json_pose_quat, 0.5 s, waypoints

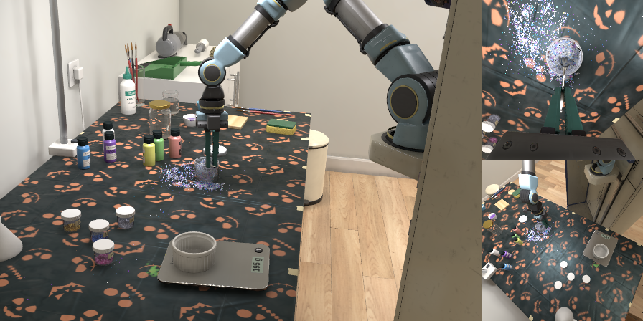R 418 -564 74, 6 13 -99, -91 42 0, 7. Camera 1222 588 663, -57 -73 -38, -80 60 5
{"arm": {"position": [0.418, -0.564, 0.074], "rotation": [0.062, -0.536, 0.841, 0.037], "gripper": 0.007}}

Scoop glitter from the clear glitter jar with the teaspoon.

{"arm": {"position": [0.424, -0.552, 0.072], "rotation": [-0.080, -0.536, 0.839, -0.054], "gripper": 0.000}}
